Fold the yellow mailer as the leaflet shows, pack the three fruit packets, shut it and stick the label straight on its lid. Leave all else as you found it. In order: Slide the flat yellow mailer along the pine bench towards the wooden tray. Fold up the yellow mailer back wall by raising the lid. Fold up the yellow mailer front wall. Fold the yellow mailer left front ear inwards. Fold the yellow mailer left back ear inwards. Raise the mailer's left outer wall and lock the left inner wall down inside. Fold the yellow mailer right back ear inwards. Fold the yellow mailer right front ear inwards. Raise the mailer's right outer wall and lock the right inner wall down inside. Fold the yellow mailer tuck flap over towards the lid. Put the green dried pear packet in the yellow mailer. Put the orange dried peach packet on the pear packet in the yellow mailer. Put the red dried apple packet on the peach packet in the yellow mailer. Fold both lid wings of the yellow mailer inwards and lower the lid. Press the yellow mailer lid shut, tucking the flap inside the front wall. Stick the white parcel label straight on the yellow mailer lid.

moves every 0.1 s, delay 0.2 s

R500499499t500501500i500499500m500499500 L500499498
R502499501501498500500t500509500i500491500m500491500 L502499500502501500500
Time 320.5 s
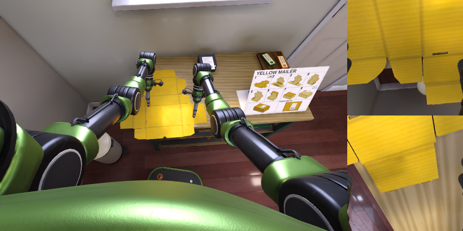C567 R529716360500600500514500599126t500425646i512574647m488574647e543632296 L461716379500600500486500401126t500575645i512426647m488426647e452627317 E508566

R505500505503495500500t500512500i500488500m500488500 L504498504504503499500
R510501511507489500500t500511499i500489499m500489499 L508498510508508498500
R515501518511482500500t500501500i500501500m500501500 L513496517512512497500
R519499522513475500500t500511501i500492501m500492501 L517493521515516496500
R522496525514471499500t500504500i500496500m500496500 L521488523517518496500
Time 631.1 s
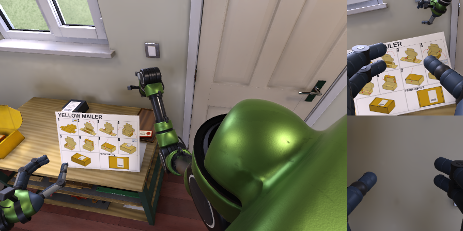C543 R451616441460528587499405530070t500456646i512543647m488543647e498639336 L404614314518498598595526483045t500532646i512470647m488470647e429659212 E448542

hold
hold
hold
R501502497501497498500
R501506496503493495500
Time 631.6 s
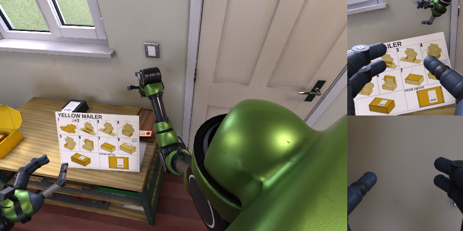C543 R451617441460528587499405530070t500456646i512543647m488543647e498639336 L403614314518498598595526483045t500532646i512470647m488470647e429658212 E448542

R502513495506486491500
R504519493508479488500
R505524490510474485500
R506527489511472483500
R506528488512471482500
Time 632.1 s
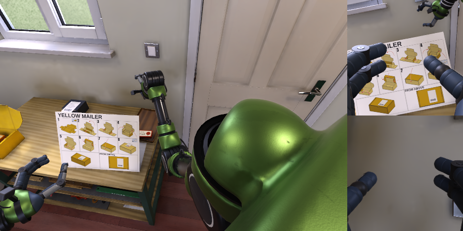C543 R451622439447527580482404520070t500456646i512543647m488543647e501642333 L403614314518498598595526483045t500532646i512470647m488470647e429658212 E448542

R505528487512470481500
R505529487512470481500
R505528487513470481500
R505528488513470481500
R505527488513470481500
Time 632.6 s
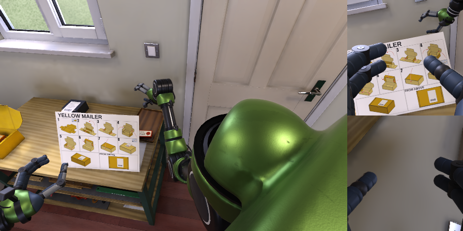C543 R453634434425532558455411492070t500456646i512543647m488543647e506646330 L403614314518498598595526483045t500532646i512470647m488470647e429658212 E448542

R505527488513471481500
R505526488513471482500
R504527488513471482500
R504527488513470482500
R504527488513470481500
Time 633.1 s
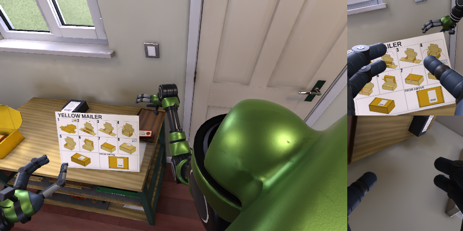C543 R454646430417545532445429456070t500456646i512543647m488543647e509648329 L403614314518498598595526483045t500532646i512470647m488470647e429658212 E448542

R505527488513470481500
R505527487513470481500
R504527487513470482500
R504527486513470482500
R503527486513470482500
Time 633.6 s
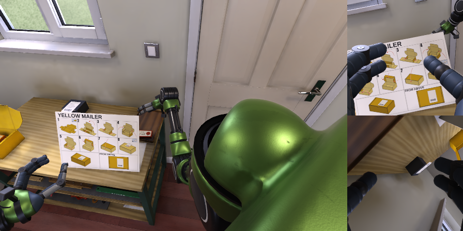C543 R456657424422563507455453424070t500456646i512543647m488543647e509647329 L403614314518498598595526483045t500532646i512470647m488470647e429658212 E448542

R504527486513470482500
R504528487513470482500
R504527488512471483500
R504525489512473484500
R503519492510478487500
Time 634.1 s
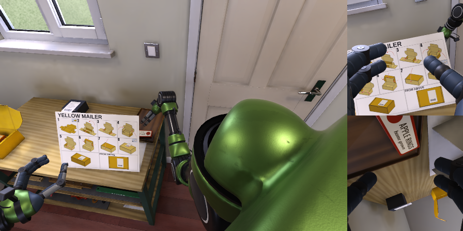C543 R458669419441580491483476404070t500456646i512543647m488543647e508648328 L403614314518498598595526483045t500532646i512470647m488470647e429658212 E448542

R503513494507484490500
R502507496504490494500
hold
hold
R500499499
